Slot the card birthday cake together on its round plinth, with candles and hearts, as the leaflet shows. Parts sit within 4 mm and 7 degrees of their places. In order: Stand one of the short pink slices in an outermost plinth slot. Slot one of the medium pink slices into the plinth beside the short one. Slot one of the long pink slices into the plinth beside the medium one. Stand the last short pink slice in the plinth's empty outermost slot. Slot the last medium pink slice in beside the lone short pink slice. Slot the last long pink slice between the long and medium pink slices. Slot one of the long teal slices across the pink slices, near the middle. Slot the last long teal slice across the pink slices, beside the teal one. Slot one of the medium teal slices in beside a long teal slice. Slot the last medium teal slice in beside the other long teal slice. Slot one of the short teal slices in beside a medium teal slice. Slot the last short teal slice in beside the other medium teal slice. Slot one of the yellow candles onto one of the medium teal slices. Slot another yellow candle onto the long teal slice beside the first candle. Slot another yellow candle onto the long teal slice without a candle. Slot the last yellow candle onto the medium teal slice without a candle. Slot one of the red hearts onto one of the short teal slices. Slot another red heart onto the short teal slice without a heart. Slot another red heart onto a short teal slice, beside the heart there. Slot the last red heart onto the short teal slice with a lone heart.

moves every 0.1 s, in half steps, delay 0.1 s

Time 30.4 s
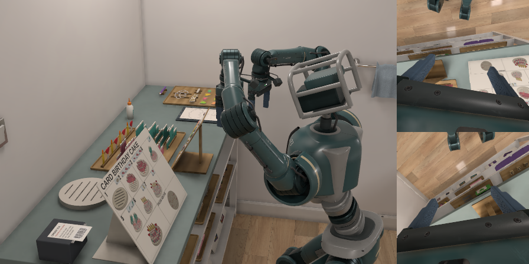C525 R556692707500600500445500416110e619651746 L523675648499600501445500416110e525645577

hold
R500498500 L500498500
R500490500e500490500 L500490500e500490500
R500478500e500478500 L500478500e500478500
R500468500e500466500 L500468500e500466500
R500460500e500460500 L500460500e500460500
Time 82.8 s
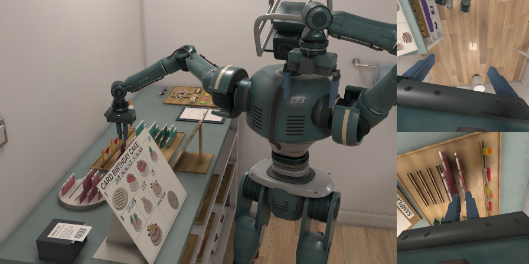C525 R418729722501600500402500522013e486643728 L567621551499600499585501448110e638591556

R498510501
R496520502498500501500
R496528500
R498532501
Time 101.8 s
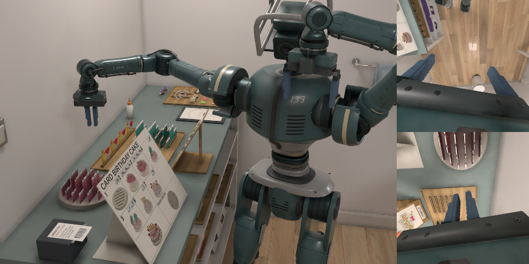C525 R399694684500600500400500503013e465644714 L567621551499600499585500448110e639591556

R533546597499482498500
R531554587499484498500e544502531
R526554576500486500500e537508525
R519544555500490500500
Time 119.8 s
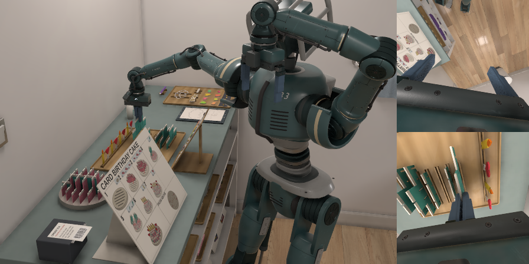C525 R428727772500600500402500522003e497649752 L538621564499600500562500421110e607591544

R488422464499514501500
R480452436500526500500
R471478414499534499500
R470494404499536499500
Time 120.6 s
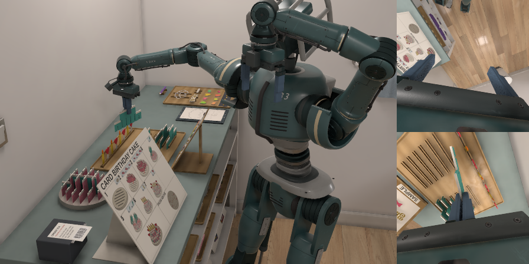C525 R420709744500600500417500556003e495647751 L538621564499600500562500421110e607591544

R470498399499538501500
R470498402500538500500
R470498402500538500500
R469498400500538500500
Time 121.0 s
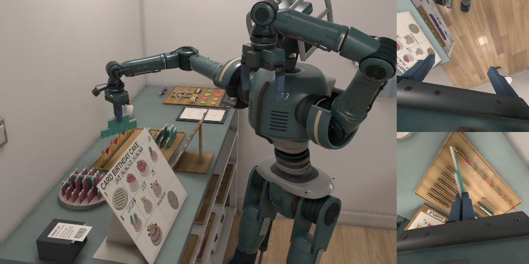C525 R413709722500600500436500577003e485650745 L538621564499600500562500421110e607591544

R469496400500538500500
R469498400500540500500
R470498402499540501500e448514445
R470498402499538501500e449508441
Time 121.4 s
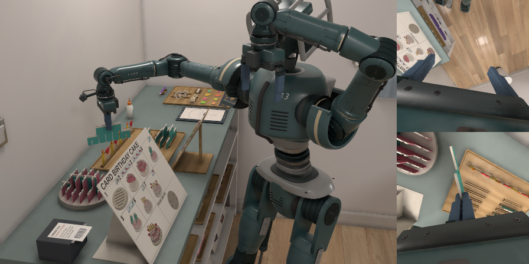C525 R407708701501600500461500592003e474655735 L538621564499600500562500421110e607591544

R470496402500538500500
R469496400500538500500
R469498400500538500500
R470498404499536501500
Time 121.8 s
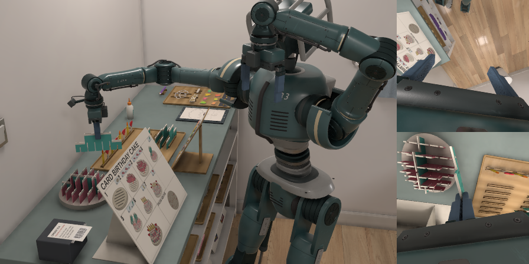C525 R400707679501600499489501599003e463657720 L538621564499600500562501421110e607591544

R473498413499536501500
R478502427501534501500
R484510446501522501500
R490518466
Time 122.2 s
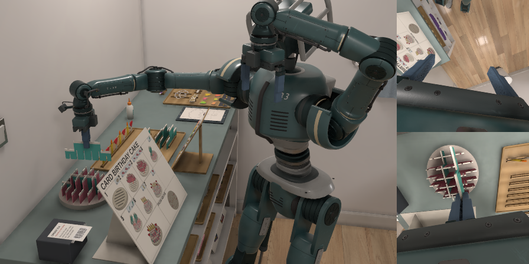C525 R395707660501600499516501599003e456658704 L538621564499600500562500421110e607591544

R495518486500502500500
R499514496
R500510500
R500508500
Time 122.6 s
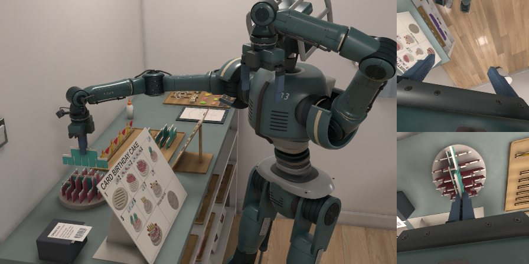C525 R393711656501600500520500598003e455659699 L538621564499600500562500421110e607591544

hold
hold
hold
R499510501
R498522504497500500500
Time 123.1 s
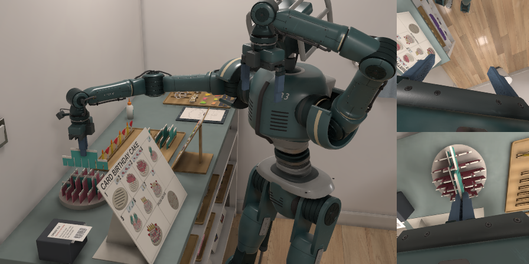C525 R393712656501600499520500598003e455660699 L538621564499600500562500421110e607591544

R498524504
R498520504
R500520500
R500522500
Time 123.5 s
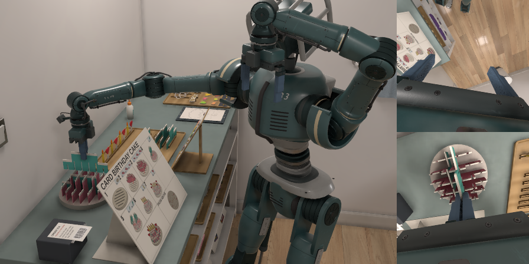C525 R393717656501600498520502598003e455662699 L538621564499600500562500421110e607591544

R500526500
R500528500
R500530500
R500530500
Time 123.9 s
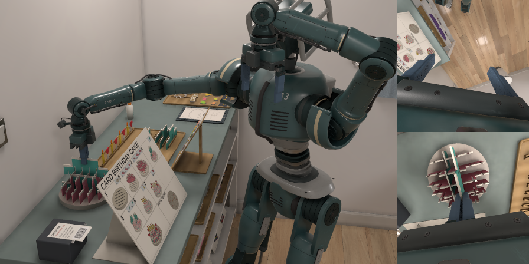C525 R393722656501600498520502598003e455663699 L538621564499600500562500421110e607591544

R500530500
R500532500
R500532500
R500530500
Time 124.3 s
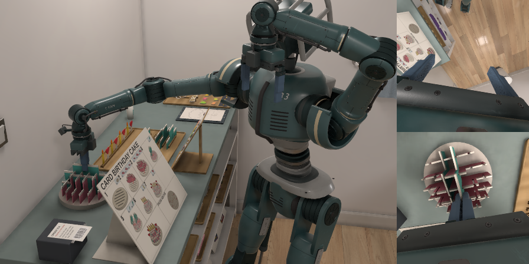C525 R393728656501600498520502598003e456666698 L538621564499600500562501421110e607591544

R500526500
R500522500
R500516500
R500512500
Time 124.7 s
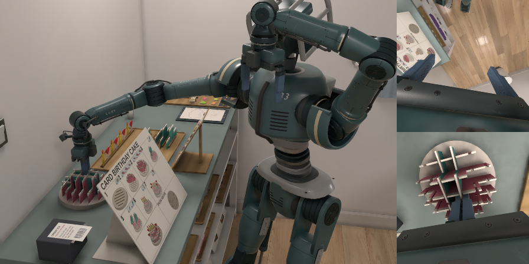C525 R393734656501600498520502598003e456668697 L538621564499600500562500421110e607591544

hold
hold
hold
R500502500
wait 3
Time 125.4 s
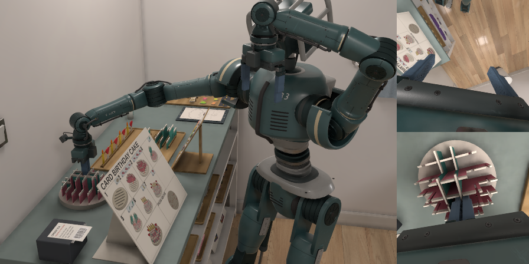C525 R393735656501600498520502598003e456669696 L538621564499600500562501421110e607591544

R500500500
hold
hold
hold
R500500500500500500511
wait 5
R500496500
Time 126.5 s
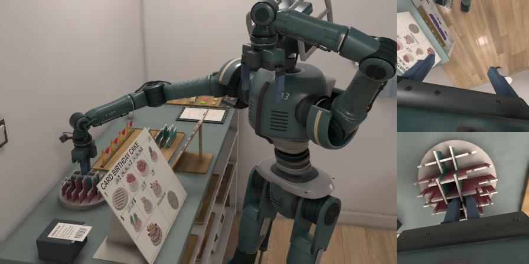C525 R393735656501600498520502598014e456669696 L538621564499600500562500421110e607591544

R500478500
R501454504
R511430517500494500500
R523418533500486500500
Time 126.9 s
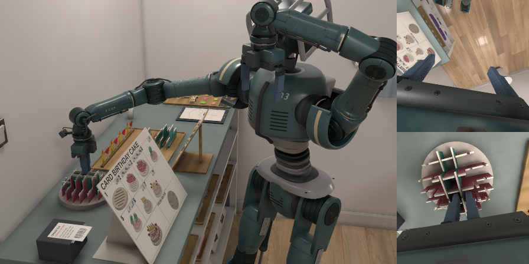C525 R393728657501600498519502598014e456667698 L538621564499600500562500421110e607591544

R538424555500478500500
R548436571500470500500
R552442578500468497500
R553442576500468497500
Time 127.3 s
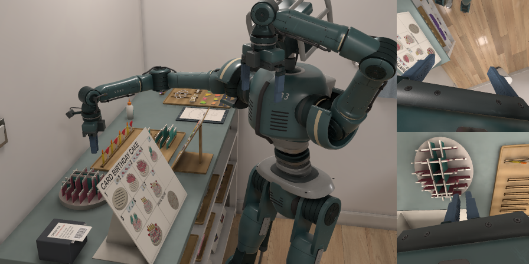C525 R402713670500600499501501600014e460660714 L538621564499600500562501421110e607591544

R553442576500468497500
R555444578500466500500
R556448579500466500500
R556454582500466497500
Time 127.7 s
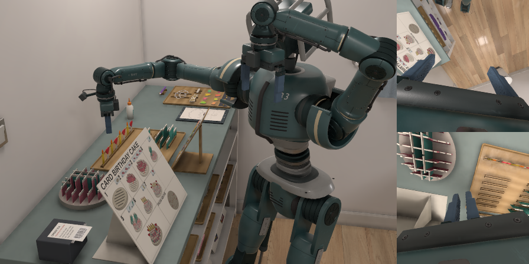C525 R413700686500600499477501597014e471655731 L538621564499600500562501421110e607591544

R557462584500464497500
R560472586499464499500
R561484591500464500500
R560494589501462499500e584486550
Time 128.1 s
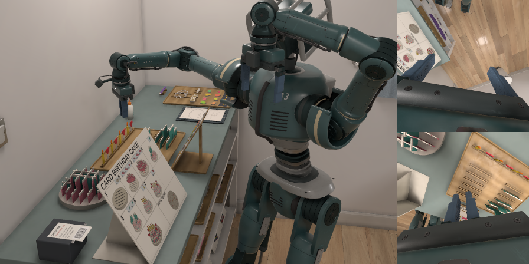C525 R426693705500600499452501588014e485650745 L538621564499600500562501421110e607591544

R561508588501462499500
R560518589499464499500
R559530588500464497500
R557538584501466499500e581492522
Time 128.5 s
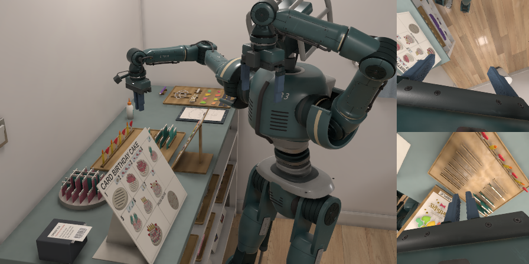C525 R439695724500600499430501572014e505646755 L538621564499600500562500421110e607591544

R555546581500466500500e580500518
R555552578500466500500e572502512
R555556578500468500500e568500507
R552556578500468500500e562504504
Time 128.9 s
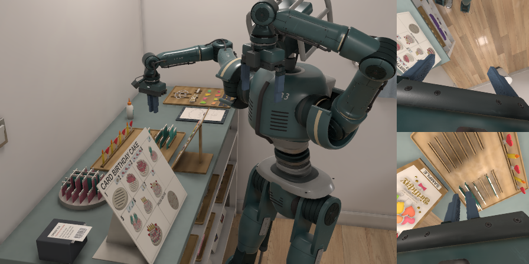C525 R452708744500600500413500549014e525645759 L538621564499600500562501421110e607591544

R552556578500468500500e557506501
R552556575500468500500e550508500
R548560568500472500500e541514500
R538562555500476500500e530516499
